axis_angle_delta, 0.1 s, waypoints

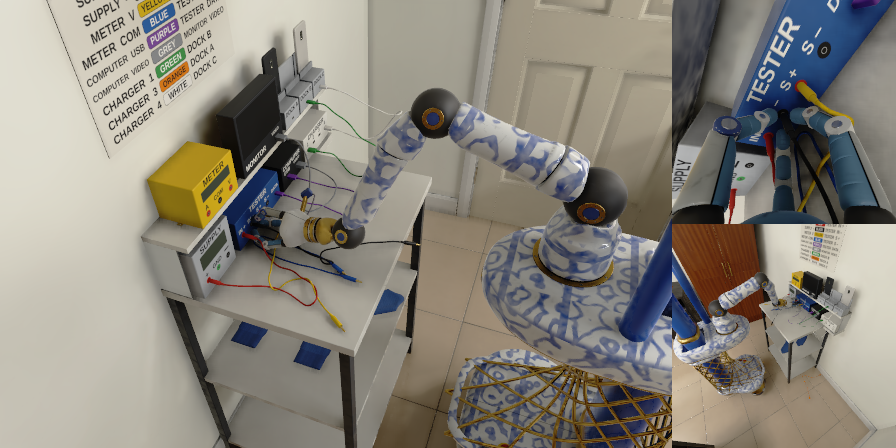R 767 92 859, 97 -5 -25, -25 0 -97, 20, tips 0 -17 147, 15 8 147, -17 9 147. Base. Camera 179 912 1749, 31 -67 -67, -92 -38 -4

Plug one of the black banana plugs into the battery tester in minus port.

position: -1.6 -0.2 -0.3; rotation: -0.03 -0.79 0.61 3.3; gripper: 2.1; thumb: 0.0 0.0 0.0; index: 0.1 0.1 0.0; middle: -0.3 0.0 0.1
base: 0.0 0.0 0.0
